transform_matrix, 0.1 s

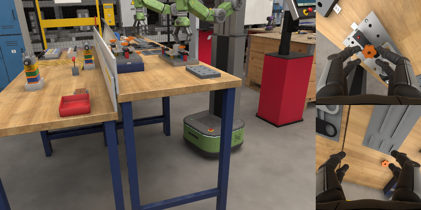R 495 -366 1047, 0 0 -100, -14 99 0, 107, tips 19 -62 147, 18 62 147, -18 61 147, -18 -61 147. L 490 209 1019, 0 0 -100, 54 -84 0, 36, tips 19 26 146, 18 -26 146, -18 -27 147, -18 27 147. Base. Camera 1422 1514 1225, -46 -81 -37, -86 50 -4
right matrix: -0.990 -0.138 -0.004 0.495 -0.138 0.990 -0.005 -0.366 0.004 -0.004 -1.000 1.047; gripper: 0.107; thumb: 0.019 -0.062 0.147; index: 0.018 0.062 0.147; middle: -0.018 0.061 0.147; ring: -0.018 -0.061 0.147
left matrix: 0.841 0.541 0.002 0.490 0.541 -0.841 0.000 0.209 0.002 0.001 -1.000 1.019; gripper: 0.036; thumb: 0.019 0.026 0.146; index: 0.018 -0.026 0.146; middle: -0.018 -0.027 0.147; ring: -0.018 0.027 0.147
base: 0.000 0.000 0.000

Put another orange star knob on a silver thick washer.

right matrix: -0.934 -0.357 0.000 0.529 -0.357 0.934 -0.002 -0.328 0.001 -0.002 -1.000 1.009; gripper: 0.093; thumb: 0.019 -0.056 0.147; index: 0.018 0.051 0.147; middle: -0.018 0.050 0.147; ring: -0.018 -0.050 0.147
left matrix: 0.681 0.733 0.001 0.488 0.733 -0.681 0.002 0.227 0.002 -0.001 -1.000 1.034; index: 0.018 -0.026 0.147; middle: -0.018 -0.026 0.147
